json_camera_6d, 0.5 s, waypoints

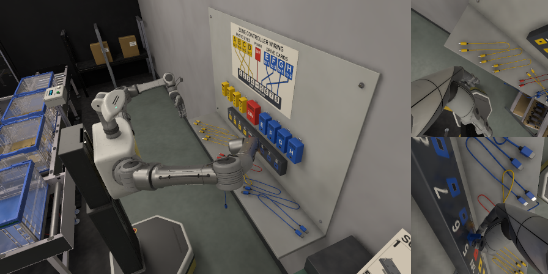R 265 50 1425, 44 -45 77, 6 88 48, 3, tips 16 37 134, 17 63 136, 7 48 68, -11 47 60. L -164 -174 1689, 15 85 -51, -33 -44 -84, 104, tips 9 10 133, 25 -112 135, 6 -113 135, -11 -113 131. Base. Camera 1856, -10 -79 -60
{"right": {"position": [0.265, 0.050, 1.425], "rotation": [0.894, 0.163, -0.418, 0.063, 0.876, 0.477], "gripper": 0.003, "thumb": [0.016, 0.037, 0.134], "index": [0.017, 0.063, 0.136], "middle": [0.007, 0.048, 0.068], "ring": [-0.011, 0.047, 0.060]}, "left": {"position": [-0.164, -0.174, 1.689], "rotation": [0.934, -0.289, -0.211, -0.326, -0.443, -0.835], "gripper": 0.104, "thumb": [0.009, 0.010, 0.133], "index": [0.025, -0.112, 0.135], "middle": [0.006, -0.113, 0.135], "ring": [-0.011, -0.113, 0.131]}, "base": [0.000, 0.000, 0.000]}

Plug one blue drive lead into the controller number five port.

{"right": {"position": [0.244, 0.061, 1.411], "rotation": [0.902, 0.133, -0.410, 0.085, 0.878, 0.472], "gripper": 0.012, "thumb": [0.015, 0.032, 0.134], "index": [0.016, 0.071, 0.135], "middle": [0.007, 0.047, 0.076], "ring": [-0.011, 0.045, 0.065]}, "left": {"position": [-0.165, -0.174, 1.689], "rotation": [0.934, -0.289, -0.212, -0.326, -0.442, -0.835], "gripper": 0.104, "thumb": [0.009, 0.010, 0.133], "index": [0.025, -0.112, 0.135], "middle": [0.007, -0.113, 0.135], "ring": [-0.011, -0.113, 0.131]}, "base": [0.000, 0.000, 0.000]}
